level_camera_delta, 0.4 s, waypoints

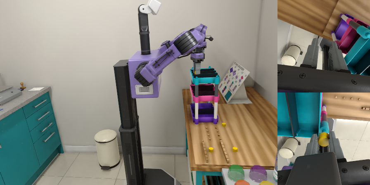R 339 352 1290, 0 100 0, 11 0 -99, 24. L 468 333 1651, 0 100 -1, 9 -1 -100, 25. Base. Camera 1550, -3 33 94, 100 9 0

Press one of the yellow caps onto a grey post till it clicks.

R500502499500500500477 L500500499 B500500500
